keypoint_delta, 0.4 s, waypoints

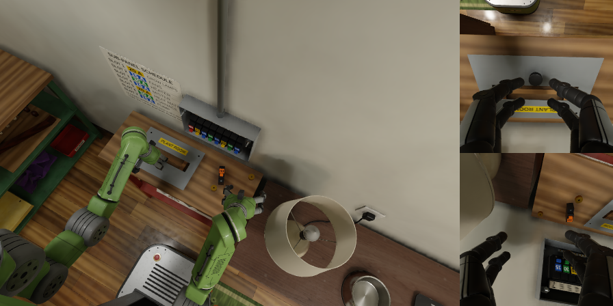R 90 857 203, 26 82 51, -96 16 23, 91, tips 18 -53 147, 18 53 147, -18 54 147, -18 -53 147. L -271 1035 393, 5 99 10, -89 0 45, 38, tips 18 27 147, 18 -27 147, -18 -27 147, -18 27 147. Base. Camera 1972, 4 92 39, 100 -4 0

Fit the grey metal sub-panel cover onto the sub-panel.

R500501501503501498495500502t500500500i500500500m500500500r500500500 L500505498504500500496500504t500498500i500502500m500503500r500498500 B499499500
